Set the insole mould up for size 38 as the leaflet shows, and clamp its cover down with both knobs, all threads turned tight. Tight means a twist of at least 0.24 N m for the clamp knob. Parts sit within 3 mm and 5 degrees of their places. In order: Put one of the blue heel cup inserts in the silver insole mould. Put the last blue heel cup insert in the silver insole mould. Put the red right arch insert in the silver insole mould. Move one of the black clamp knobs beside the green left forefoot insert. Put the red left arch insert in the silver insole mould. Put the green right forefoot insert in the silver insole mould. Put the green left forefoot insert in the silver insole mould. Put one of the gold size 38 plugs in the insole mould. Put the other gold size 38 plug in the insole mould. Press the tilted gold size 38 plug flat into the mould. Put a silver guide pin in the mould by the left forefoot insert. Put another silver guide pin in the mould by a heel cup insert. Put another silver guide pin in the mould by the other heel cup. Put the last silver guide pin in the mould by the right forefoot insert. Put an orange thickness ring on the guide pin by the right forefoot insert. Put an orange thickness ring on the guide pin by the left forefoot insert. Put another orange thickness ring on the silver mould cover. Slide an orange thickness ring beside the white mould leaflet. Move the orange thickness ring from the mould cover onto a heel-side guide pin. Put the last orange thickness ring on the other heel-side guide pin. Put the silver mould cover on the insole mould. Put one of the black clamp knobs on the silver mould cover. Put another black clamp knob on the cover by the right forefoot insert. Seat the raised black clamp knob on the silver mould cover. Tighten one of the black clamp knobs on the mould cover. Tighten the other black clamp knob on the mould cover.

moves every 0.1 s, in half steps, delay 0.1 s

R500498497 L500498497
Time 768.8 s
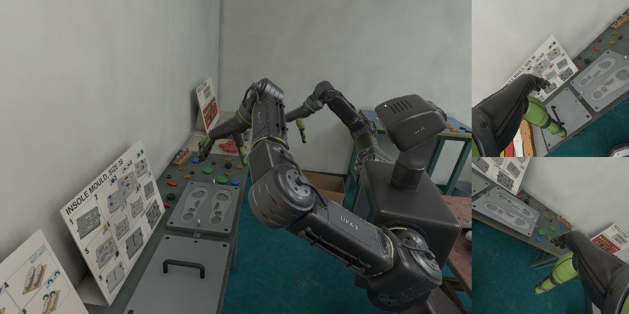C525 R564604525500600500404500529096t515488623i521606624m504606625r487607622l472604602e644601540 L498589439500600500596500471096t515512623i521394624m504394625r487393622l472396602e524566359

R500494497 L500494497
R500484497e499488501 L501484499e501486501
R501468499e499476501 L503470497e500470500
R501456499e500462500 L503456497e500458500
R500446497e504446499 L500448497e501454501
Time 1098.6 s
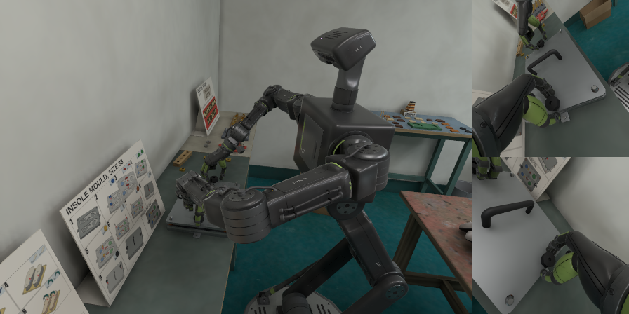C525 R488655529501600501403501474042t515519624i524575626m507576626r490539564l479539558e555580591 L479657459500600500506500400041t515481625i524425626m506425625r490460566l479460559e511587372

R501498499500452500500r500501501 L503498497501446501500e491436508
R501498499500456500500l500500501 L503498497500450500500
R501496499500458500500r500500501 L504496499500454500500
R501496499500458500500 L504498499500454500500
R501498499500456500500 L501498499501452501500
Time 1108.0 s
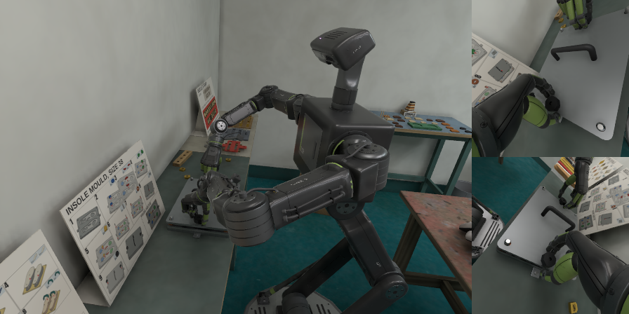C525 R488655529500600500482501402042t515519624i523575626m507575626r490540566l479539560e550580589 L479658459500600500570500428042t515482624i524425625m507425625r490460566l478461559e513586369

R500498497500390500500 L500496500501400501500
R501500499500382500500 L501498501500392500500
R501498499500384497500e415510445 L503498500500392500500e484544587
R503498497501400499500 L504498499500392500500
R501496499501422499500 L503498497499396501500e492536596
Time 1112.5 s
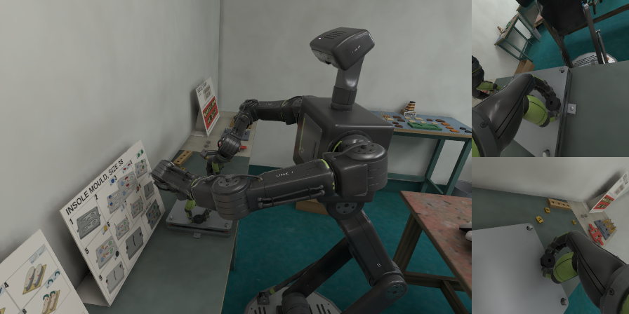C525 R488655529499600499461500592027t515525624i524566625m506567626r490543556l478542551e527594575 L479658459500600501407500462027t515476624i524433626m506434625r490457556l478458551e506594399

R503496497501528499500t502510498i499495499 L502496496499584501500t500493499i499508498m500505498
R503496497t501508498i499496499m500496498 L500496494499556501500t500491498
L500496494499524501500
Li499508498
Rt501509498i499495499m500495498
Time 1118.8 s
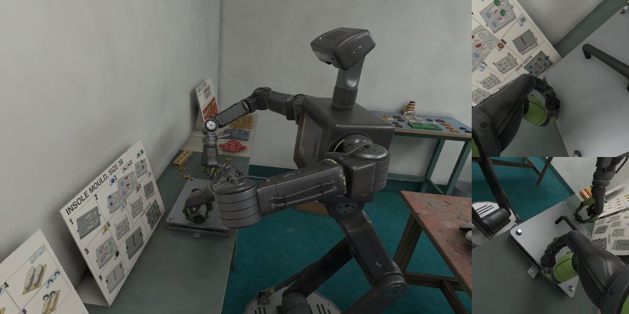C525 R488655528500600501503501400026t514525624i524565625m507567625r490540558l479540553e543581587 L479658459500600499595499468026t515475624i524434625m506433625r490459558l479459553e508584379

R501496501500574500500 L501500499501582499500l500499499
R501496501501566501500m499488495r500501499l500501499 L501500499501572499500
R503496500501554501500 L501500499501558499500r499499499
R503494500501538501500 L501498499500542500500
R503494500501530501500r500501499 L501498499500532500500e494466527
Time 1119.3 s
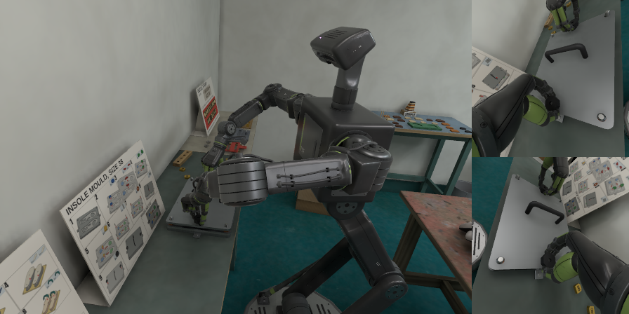C525 R488655528501600500439500421026t515525624i524565625m507567625r490542557l478541551e555578591 L479658459501600500549500413026t516475624i523434625m506434625r490458556l478458551e509567377

R503494500501528501500 L501498499501530501500
R503494500501528501500 L501498499501530501500
R501494499501528501500 L503498500500530500500t497477493r500499500e507568466
R500494500501528499500 L503498500500532500500
R503494500501532499500 L504498499500534500500e506568486
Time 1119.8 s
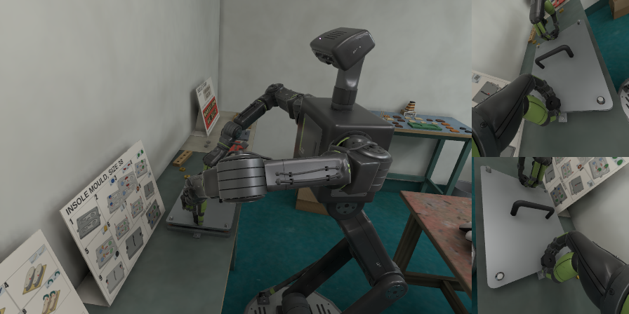C525 R488656528500600500420500440026t514526624i524565625m507567625r490542556l478542551e557578592 L479658459500600500523500403026t518475624i523433625m506435625r490458556l478458551e509570376

R503496500501546501500 L504498499500540500500
R503494500501560501500 L504498499500546500500
R503494500501568501500 L504498499500544500500
R501494501501570501500t506522494m499487495r499501500 L506498497500530500500t496478493i500511497m500508497
R501494501501566501500
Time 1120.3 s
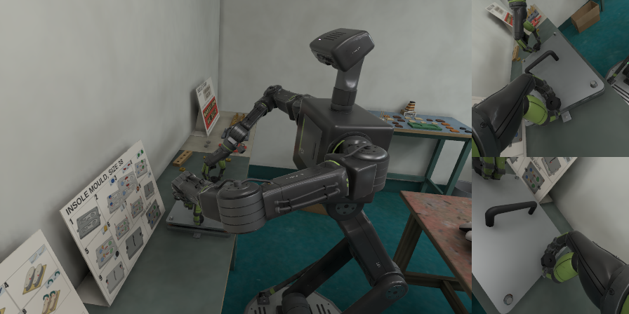C525 R488656528500600500402500480025t514526624i524565625m507568625r490542556l478542551e555581591 L478658459500600500488500401025t517474624i523433625m506435625r490457556l478458551e510584375

R501494501501542501500
hold
R503494503501504499500
Rt508522494m499486495 Lt495478493
hold
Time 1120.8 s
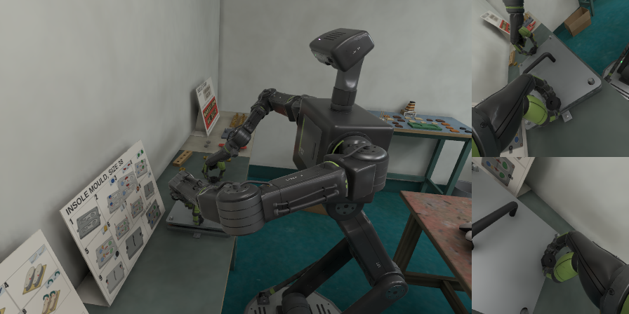C525 R488656528500600499401500511025t513526624i524564625m507568626r489543556l478542551e550584589 L478658459500600500483500401025t517474624i524433625m505435625r490457556l478458551e510585376

hold
R503496503501522501500 L506496497500520500500
R503498503500544500500 L506496497500542500500
R503498503501558499500 L504498499500558500500e488514546
R503498503501562499500t508522493 L506496497500562500500
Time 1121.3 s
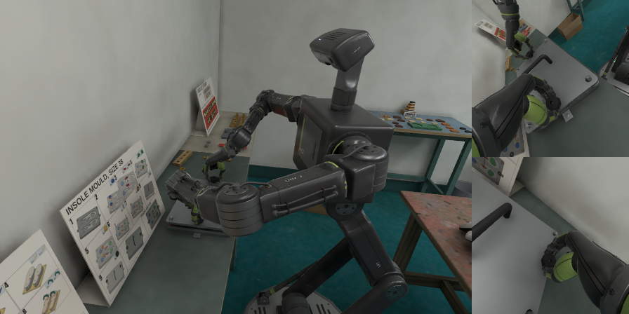C525 R488656528500600499405500530025t514526624i524564625m507568626r489543556l478542551e544587586 L478658459500600501465501406025t515473624i524432625m505435625r490457556l478458551e508588381

R506498503503544500500 L506496497500544500500
hold
Rt511523493m499485494 Lt496480493i498513496
hold
hold
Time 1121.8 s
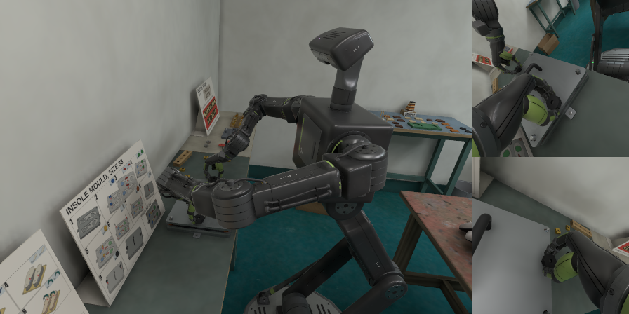C525 R488656528499600500414499551025t513526624i525563625m507568626r489543556l478542551e539590584 L478658459500600501444501417025t516473624i523431625m505436625r490457556l478458551e507589385

Rt506512497i499495498m499492497 L507496496t497489498i500507499m501504499
Rt499500500i499500500m499500500 Lt500500501i501500500m501500500
Rt500498500i500502500m500502500 Lt500502500i500498500m500498500
R506498503t500496500i500504500m500504500 Lt500503500i500496500m500496500
Rt501491500i500511500m500509500r500499502l500499501 Lt500509499i500489500m500487499r500501502l500501501
Rt501489500i500515500m500510500r500500504l500499504 Lt499511499i500491500m500485499r500500504l501502505
Rt502493500i499512500m500506499r500498505l500499503 L500500497499500501500t499508500m501490500r500501504l500501503
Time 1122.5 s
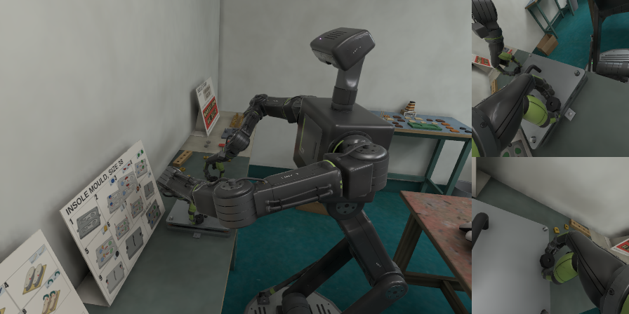C525 R488655529499600500415499552041t513519624i525573625m507576626r490542557l478541552e539589584 L479657459500600501443501418042t516481624i523423626m505426625r490458557l478459552e507589385

Ri499504500r500499503l501499505 Lt499502500i500499500m501497500r500503504l501502503
Rt501500500i499499500r501497504 Lm501501500r500502504l501502503
Rl501499504 Lr500501505
Rr500499503l500500502 Lr500499503
R503496497m499500500 L501496499r500500502l500500502
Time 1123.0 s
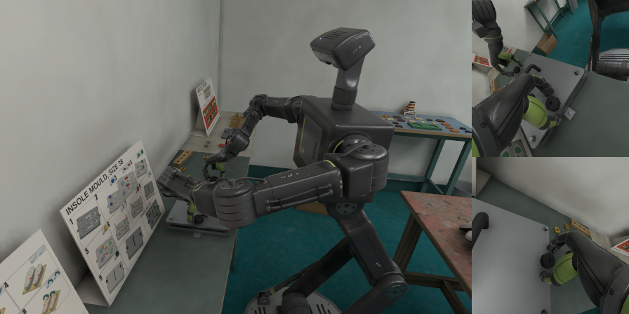C525 R488656529500600500415500552051t515514624i524580625m507580625r490539564l479539559e539590584 L479658459500600500443500418051t515486624i523420625m506420625r490460565l479462557e507589386

R501486499l500500501 L501486499
R501468499r500501501 L503468497
R500450506500496500500r500501501 L502448493l500499501
R498432515500486500500 L502430485e500458482
R492432545500470500500 L499426457
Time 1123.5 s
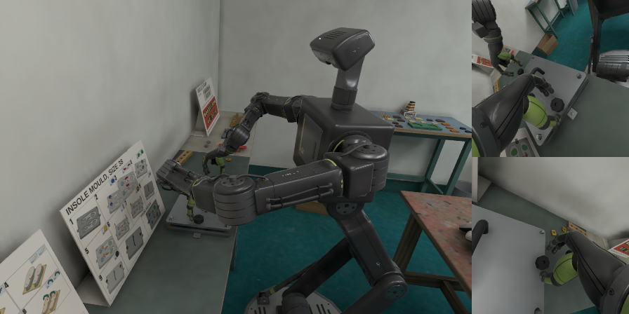C525 R488648530500600500413500550051t515514624i524580625m506580625r490540566l478539560e540587585 L479650458500600500443500418050t515486624i523420625m507420625r490460566l478461559e507586384

R484446584500454497500 L491434416
R479464611500448497500 L487454387
R477482615500450500500 L486478380e527490438
R479494600500460503500e575472508 L488496397e524492452
R485498576500474503500 L490502426
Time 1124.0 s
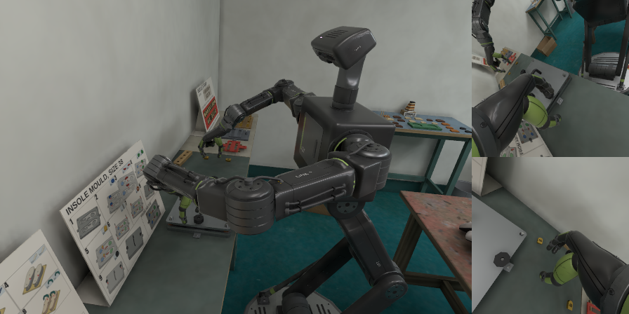C525 R483638553501600500401501512051t515514624i524579625m506580625r490540566l478539560e566573593 L476638434500600501443500418050t515486624i523420625m507420625r490460566l478461560e512578368

R493500546500486500500 L495502456
R498496521 L500494482
L502498493
hold
hold
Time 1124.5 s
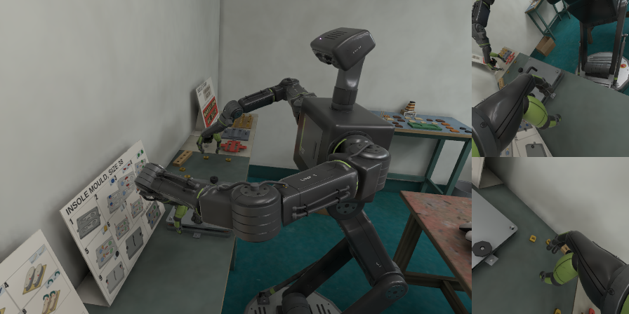C525 R481638562501600500400501502051t515514624i524579625m506580625r490540566l478539560e572572594 L474638426500600500443500418050t515486624i523420625m507420625r490460566l478461560e515578363

hold
hold
hold
hold
hold
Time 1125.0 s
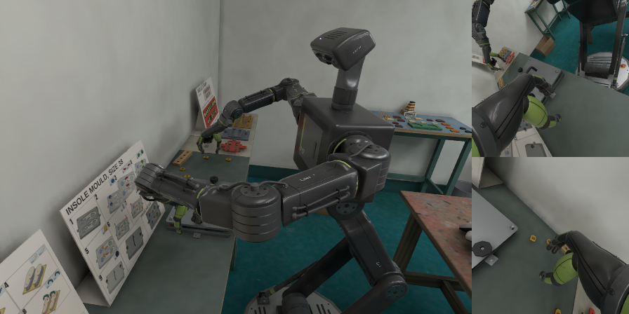C525 R481638562501600500400501503051t515514624i524579625m506580625r490540566l478539560e572572594 L474638426500600500443500418050t515486624i523420625m507420625r490460566l478461560e515578363

hold
hold
hold
hold
hold
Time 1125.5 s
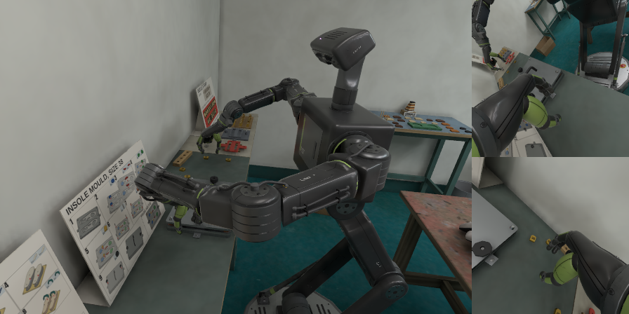C525 R481638562501600500400501503051t515514624i524579625m506580625r490540566l478539560e572572594 L474638426500600500443500418050t515486624i523420625m507420625r490460566l478461560e515578363

done
